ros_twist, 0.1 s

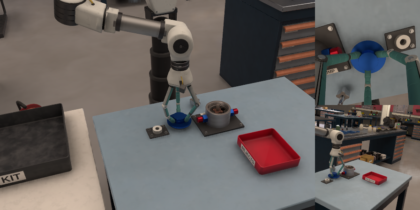R 543 -151 29, 0 0 -100, -75 -67 0, 38, tips 0 -24 198, 23 13 199, -22 14 199. Camera 1407 -541 730, -78 28 -56, 36 93 -4

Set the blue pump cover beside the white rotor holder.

twist: {linear: {x: 0.002, y: 0.000, z: -0.008}, angular: {x: 0.00, y: 0.00, z: 0.00}}
gripper: {position: 0.037}
thumb: {thumb_x: 0.000, thumb_y: -0.120, thumb_z: 0.030}
index: {index_x: 0.212, index_y: 0.096, index_z: 0.070}
middle: {middle_x: -0.196, middle_y: 0.081, middle_z: 0.065}
